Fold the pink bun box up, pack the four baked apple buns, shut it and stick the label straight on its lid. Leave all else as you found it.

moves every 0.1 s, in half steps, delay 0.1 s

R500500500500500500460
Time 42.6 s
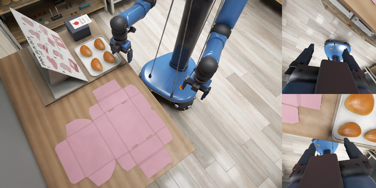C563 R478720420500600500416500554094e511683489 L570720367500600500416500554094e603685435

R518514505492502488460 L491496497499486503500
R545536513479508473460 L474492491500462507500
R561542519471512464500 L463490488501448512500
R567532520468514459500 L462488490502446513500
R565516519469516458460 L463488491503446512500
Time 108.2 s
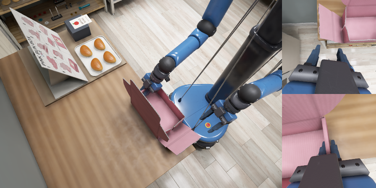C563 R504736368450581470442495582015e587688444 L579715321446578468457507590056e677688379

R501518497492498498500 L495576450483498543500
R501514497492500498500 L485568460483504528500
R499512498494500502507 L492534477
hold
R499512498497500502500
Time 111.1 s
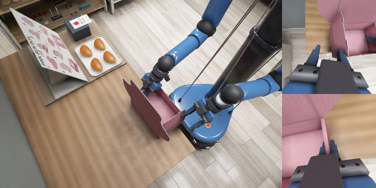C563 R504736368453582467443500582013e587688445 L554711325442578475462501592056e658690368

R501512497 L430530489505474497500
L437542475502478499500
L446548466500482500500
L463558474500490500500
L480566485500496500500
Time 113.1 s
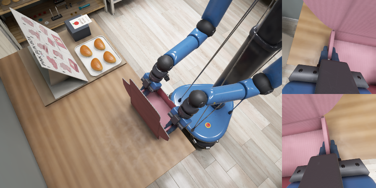C563 R504736368454582466442501581013e587688445 L535732319454581463442504581013e639688362

L497500499499500498507
L496504498499502498500
L498512497
L499520498498500497500
L499524498495500496507
L500526500498500497507
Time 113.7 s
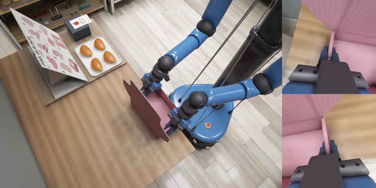C563 R504736368453582467442500582013e587688444 L535733319454580463442505582014e639688362

L500532500498500497507
L501536497498500497507
L501538497499500496507
L502536499
L501534497
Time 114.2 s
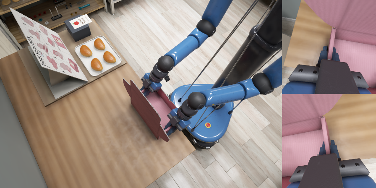C563 R504736368453582467442500582013e587688444 L535736319454581463443505582015e638688362

L499530498497500499500
L497522499501500504500
L494514502506500508500
L494512502
L496510501
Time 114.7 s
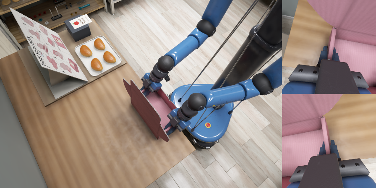C563 R504736368453582467443500582013e587688444 L535736319453582466442501581014e638688362

hold
L496512501499502503500
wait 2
R499508498497498502527 L496510501499502503506
R499504498
R499500498 L497508499
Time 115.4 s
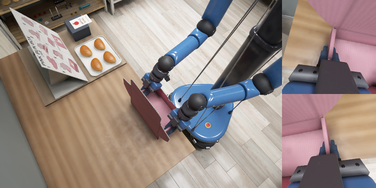C563 R504736368453582467443500582013e587688445 L535736319453582466442500582014e639688362

R500490500 L497506499
R514450510498498501500 L496504501498502501506
R527412523503500498500 L497502499497500502500
R531396535507500493500
R521402549507500488529 L500500500
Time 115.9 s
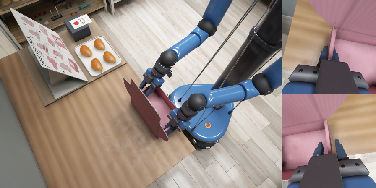C563 R507726370454582467442500582040e589689447 L535736319453582467443500582014e639688362

R494426569510500486500
R467450584515494483500 L498498501
R459476578520476487500 L491492501500504500500
R460494563522460493500 L483486504500508500500
R465500548521452496500 L487490502
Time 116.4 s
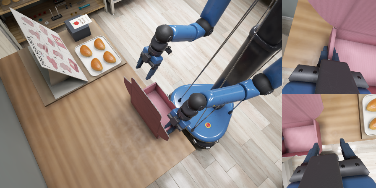C563 R505708389466591475436498577069e583688446 L534735319452581467444500583014e639688362

R472498538521450498500 L496496501
R476498533520448501500
R480500531518448502500
R478500529517448501500 L501498502501500502500
R477502527517448501500
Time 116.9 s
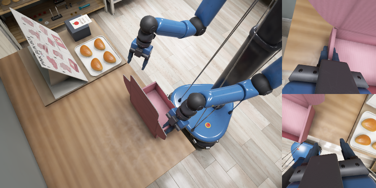C563 R497708399479595479408488537069e574685445 L532734319451581468446501584014e638688362

R477502527518450502500
R479502526518450502500
R479500526520448501500
R477500527518448502500
R477502527517448501500
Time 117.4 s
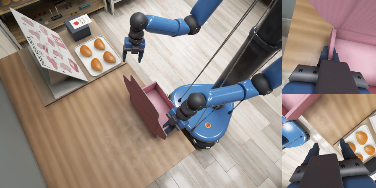C563 R491709407487598488402485486069e566682444 L532734320451581468446500584014e638688362

R478502524517452501500
R487500516510470501500
hold
hold
L502498499
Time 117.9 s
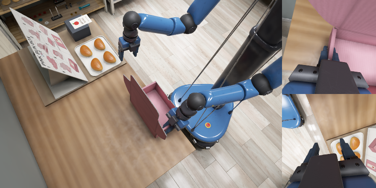C563 R486709412489599494412488453069e561680443 L532734320451581468446500584014e638688362

hold
R500500500
R501500502
R502500503 L501498502
R502498503
R504498502
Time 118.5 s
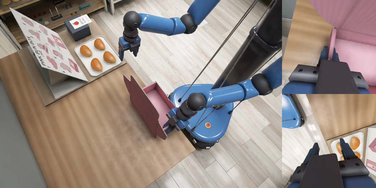C563 R486709412489599494412488453069e562680443 L532734320451581468446500584014e638688362

hold
R500500500
hold
B503497500
B509491501
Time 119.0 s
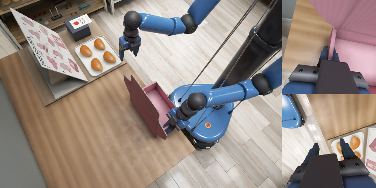C563 R487709412489599494412488453069e562680443 L533734320451581468446500584014e638688362

B516485502
B522479502
B526475502
L494502502 B529472503
B531470504
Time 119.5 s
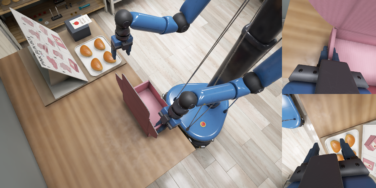C563 R475709414489599494413488453069e549680445 L521734321451581468445500584014e626688364

B532469503
B530471503
B528473503
B525476503
B521480502
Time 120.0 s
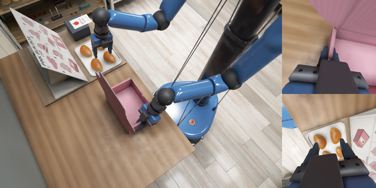C563 R451709416489599494413488452069e526680448 L499734324451581467444500583014e604688368

B515486501
B508492501
hold
hold
hold
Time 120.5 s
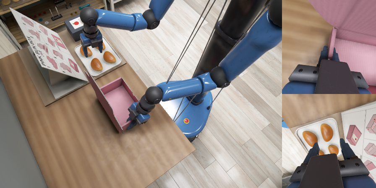C563 R441710417490599494413488451069e516680450 L489734326452581467444501583014e594688370

hold
hold
hold
hold
hold
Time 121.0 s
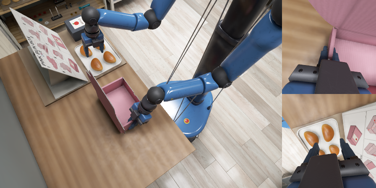C563 R442709417489599494413488451069e516680450 L490734325451581467444500583014e595688370

hold
hold
R498546497502500496500 L500508500501500502490
R493592493504500492500 L500516500500500500526
R491594494504500492500 L500512500
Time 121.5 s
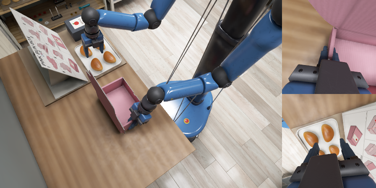C563 R442713416490599495413489451069e516680450 L490734325451581467444500583014e594688370

R493576497
R496562498
R499550498500500500479
R500528500
hold
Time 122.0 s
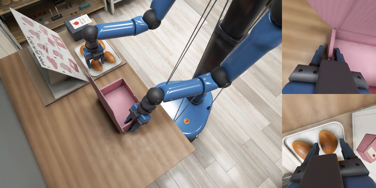C563 R440734415494600497413494451069e516680449 L490735325452581467444500583040e594688370

L500502500
hold
R502500499500500500497
hold
hold
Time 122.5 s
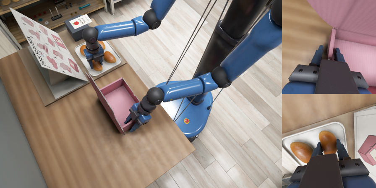C563 R440735415494600497413493451046e517681449 L490736325452581467444500583040e594688370

L504494502
L521458513
L536416522
R500498500500500500503 L546400515500506500500
L547402502502516499500
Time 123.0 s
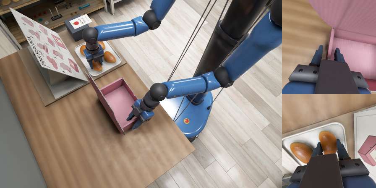C563 R440735415494600497413494451046e517681449 L494726328452581467444500583040e598689372

L546420479502532496500
R500500500 L545442460503546493500
L543454449503552493500
R500500500501500502497 L539460450502554492500
L529462449500554493500
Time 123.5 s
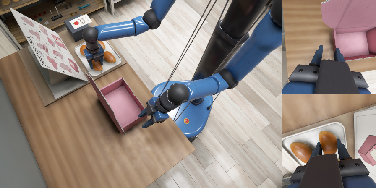C563 R440735415494600497413494451049e517680449 L507707322447583486473500596040e601689368

R500500500500500500508 L515464447499552491500
L492466438499552488500
L475470435499548488500
L481482457498530494500
L494494484
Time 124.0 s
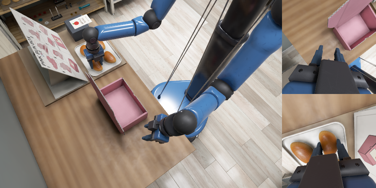C563 R440735415494600497413493451047e517681449 L508697306453588511523500597040e587681349

hold
hold
hold
hold
hold
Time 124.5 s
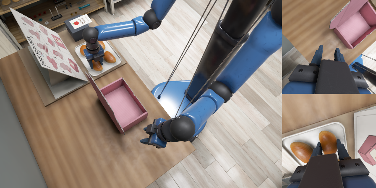C563 R440735416494600497413493451047e517681449 L508696304454588513527500596040e585680347

hold
hold
hold
R502446499498500501500
R503396493
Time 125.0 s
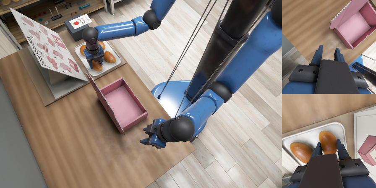C563 R440735415494600497413493451047e517681449 L507696304454588513527500596040e585680347

R516388470496498508500
R534406443492498513500 L500500500
R549434419492498513500
R555460403494496509500
R558482396499496503500
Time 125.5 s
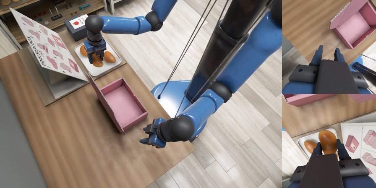C563 R445712407487599492414485451047e520681446 L507696304455588513527500596040e585680347

R559494393501496497500
R559500393501496494500
R560500395503496493500
R560498395
R561500394502496496500
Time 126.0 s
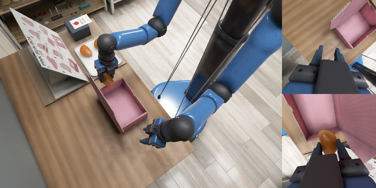C563 R463708375488599492416485447047e522678433 L507696304455588512527500596040e585680347

R561504394
R559510398500496500500
R555530403498496501500
R550544413
R530532448497498502500
